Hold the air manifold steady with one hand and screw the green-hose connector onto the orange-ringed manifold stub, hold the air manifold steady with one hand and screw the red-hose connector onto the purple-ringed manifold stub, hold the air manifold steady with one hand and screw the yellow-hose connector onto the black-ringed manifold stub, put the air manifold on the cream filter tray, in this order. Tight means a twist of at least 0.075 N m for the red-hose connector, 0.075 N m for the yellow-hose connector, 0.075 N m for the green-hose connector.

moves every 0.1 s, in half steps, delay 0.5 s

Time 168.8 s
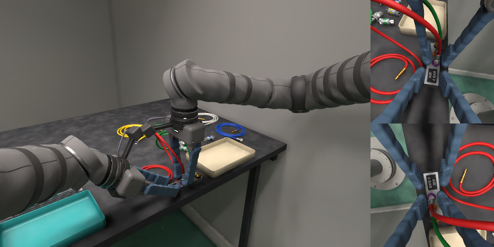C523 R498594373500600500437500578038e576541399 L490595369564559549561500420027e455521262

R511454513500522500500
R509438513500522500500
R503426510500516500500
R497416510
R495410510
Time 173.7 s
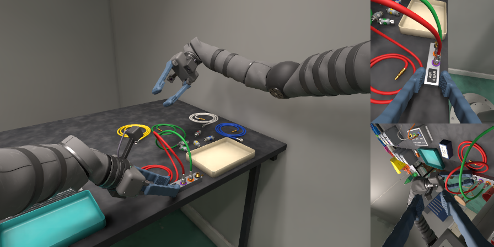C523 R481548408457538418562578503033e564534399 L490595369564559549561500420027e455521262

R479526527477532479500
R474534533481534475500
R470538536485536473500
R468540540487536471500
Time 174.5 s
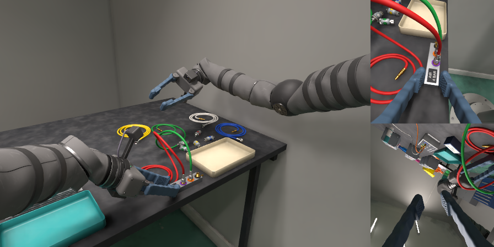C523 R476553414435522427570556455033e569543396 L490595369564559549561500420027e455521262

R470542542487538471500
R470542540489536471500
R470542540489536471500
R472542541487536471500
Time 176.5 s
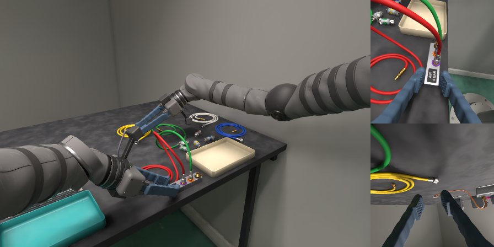C523 R456588438421556475530501405033e564545394 L490595369564559549561500420027e455521262

R488536497500498498500
R494530500
R496522500
R498518500
R500514500
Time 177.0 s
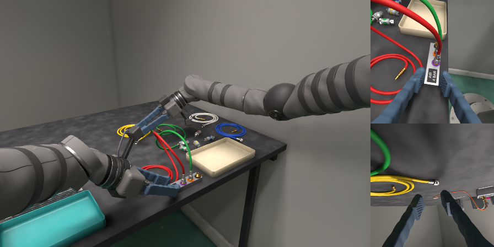C523 R455591438422557475531500405033e560544393 L490595369564559549561500420027e455521262

hold
hold
hold
R492504500500502498492
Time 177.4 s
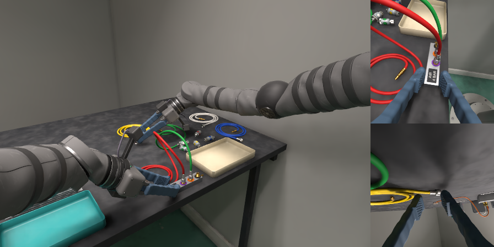C523 R453596438422557474532500405033e556543392 L490595369564559549561500420027e455521262

R484504501500504498500
R478504503500508498500
R476504503500508500500
R478504505502510500500
R478506505500508500500
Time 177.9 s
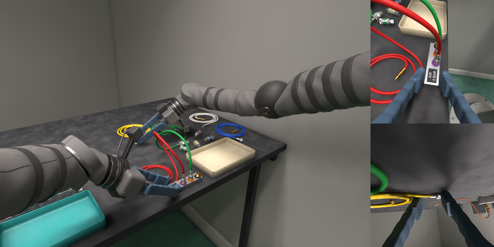C523 R453596438422557474531500405034e556543392 L490595369564559549561500420027e455521262

R480508505500508500500
R484510505
R488510501 L500502500
hold
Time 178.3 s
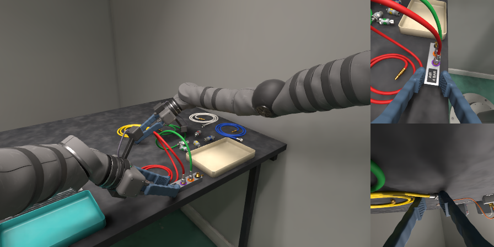C523 R450596439421558478527500404026e554542391 L490595369564559549561500420027e455521262

hold
R494510496500500500500
hold
hold
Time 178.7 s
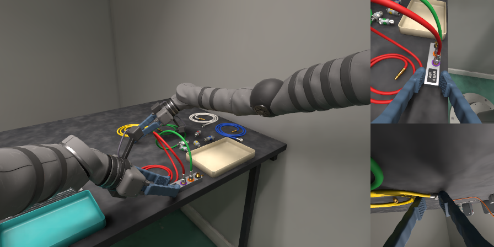C523 R448597440421558481524500403025e552541391 L490595369564559549561500420027e455521262

hold
R494510494500498500500
R492510492
R492512492500496500500
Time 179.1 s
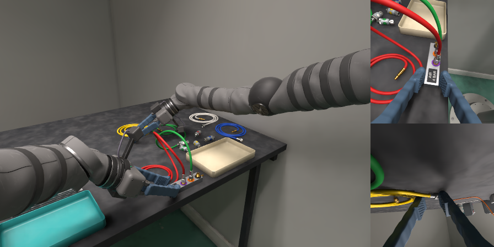C523 R448597440421558481523500403025e551541390 L490595369564559549561500420027e455522262

R492514492
R492514492
hold
hold
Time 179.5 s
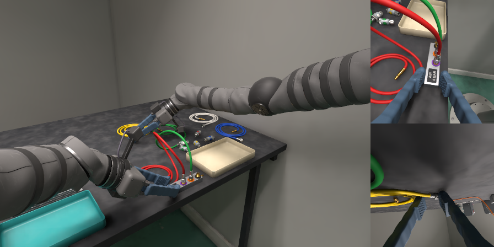C523 R447597440421558481524500403025e551540390 L490595369564559549561500420027e455522262

R494514494500500500490
R494514494500500500490
R494514494500500500490
R496514496500500500490
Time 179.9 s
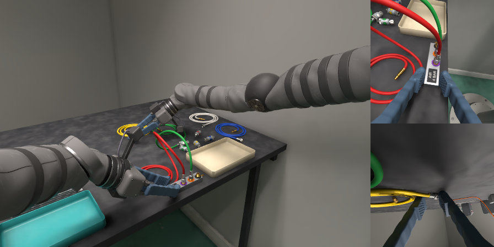C523 R447597440421558480525500403025e548538390 L490595369564559549561500420027e455522262

R498514496500500500485
hold
hold
hold
hold
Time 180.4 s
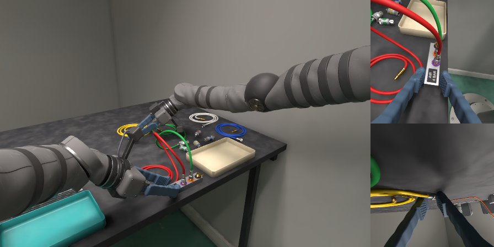C523 R447597440421558479525500403015e548538390 L490595369564559549561500420027e455522262

R500512498
hold
hold
R506514494500496498500
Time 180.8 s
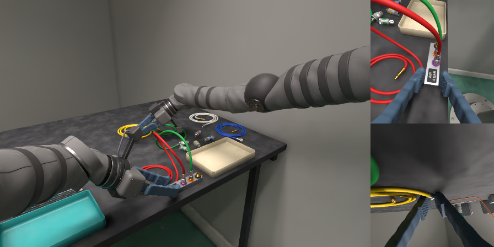C523 R446597440421557479525500403009e548538390 L490595369564559549561500420027e455522262

R513514489500492498500
R519514483500488498500
R525514481500486498500
R527514481500486498500
R529514482500484496500
R529514480500484496500
R529514480500484496500
R529514480500484496500
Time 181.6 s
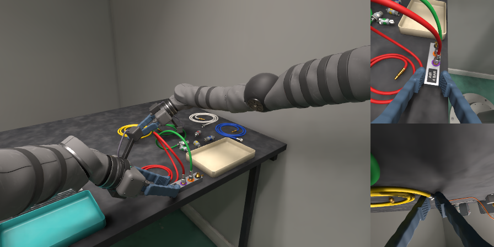C523 R447597438421557476529501404009e549538390 L490595369564559549561500420027e455522262

R529514480500484496500
R529514482500484496500
R527514481500486498500
R523514487500488496500
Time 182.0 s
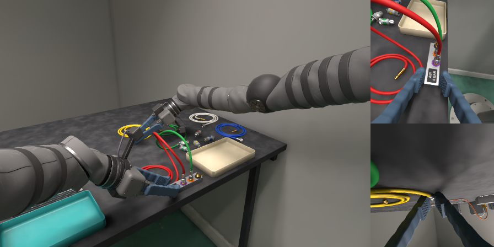C523 R451597435423556470537501407009e551539391 L490595369564559549561500420027e455522262

R515514491
hold
hold
hold
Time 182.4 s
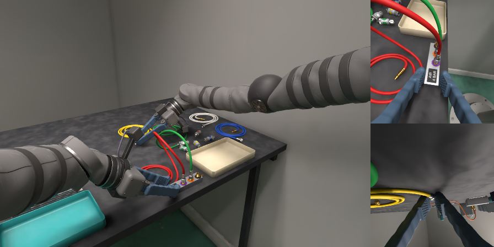C523 R455597432426557464545501410009e551539391 L490595369564559549561500420027e455522262

hold
hold
hold
hold
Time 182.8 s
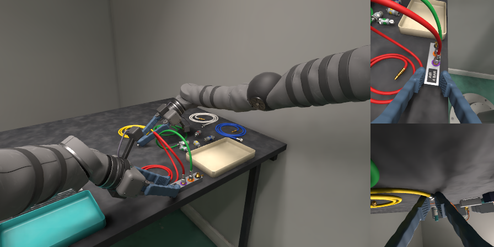C523 R456597431428557461548501412009e550537391 L490595369564559549561500420027e455521262

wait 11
R500500500500500500500
hold
hold
hold
R500500500500500500506
hold
hold
hold
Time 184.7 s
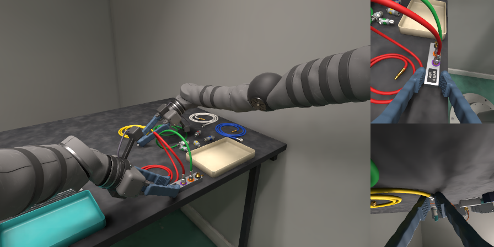C523 R456597431428557461548501412009e551538391 L490595369564559549561500420027e455521262

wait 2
R512480495500496500500
R525456487500492502500
R539436482502482506500
R545430476503474510500
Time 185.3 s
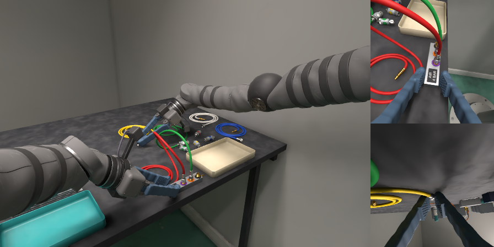C523 R456597431428557461548501412010e551538391 L490595369564559549561500420027e455521262

R549428475505466514500
R554430473505460518500
R554430473505456518500
R554432473505456518500
R554432473505456518500
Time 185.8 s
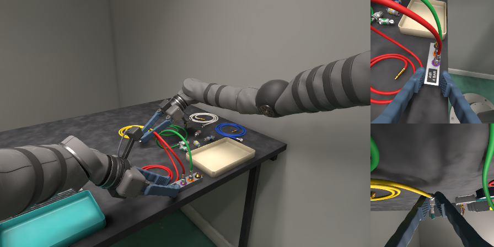C523 R461589429429556457553503415010e560543393 L490595369564559549561500420027e455521262

R554434473505456518500
R547442476509458520500
R541454478513458521500
R531470482517462521500
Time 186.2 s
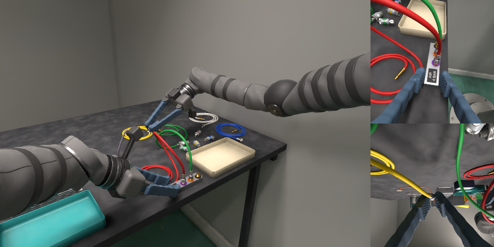C523 R470577424435552444570512430010e564541396 L490595369564559549561500420027e455521262

R525482483519464521500
R519490485521466523500
R519494487523466523500
R517496487523468523500
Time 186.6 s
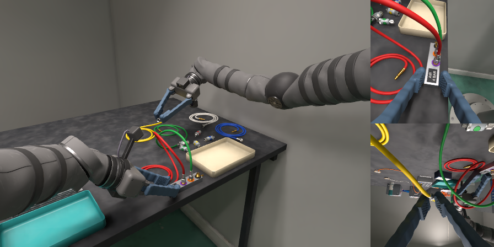C523 R478566420445548432583524450010e565537398 L490595369564559549561500420027e455521262

R517496487523468523500
R517496487523468523500
R517496489523468523500
R517496489523468523500e516496507
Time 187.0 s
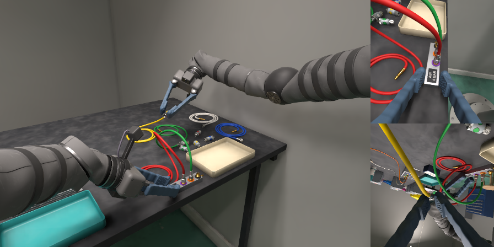C523 R483563417454550427587540472010e564535399 L490595369564559549561500420027e455521262

R519496489523468523500e523494511
R519496489523468523500e527494511
R517496487523468525500e526496509
R517498487523468525500e526498509
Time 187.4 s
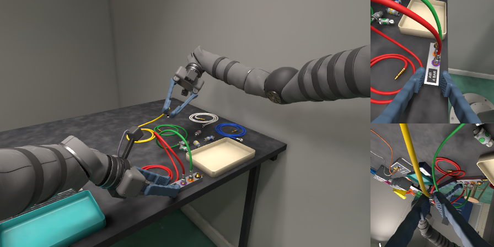C523 R486562415461555426584555496010e564535399 L490595369564559549561500420027e455521262

R519500485523468523500e530498508
R521504483521468523500e530506506
R523508479521466523500e532508504
R525510477519466525500e534510504
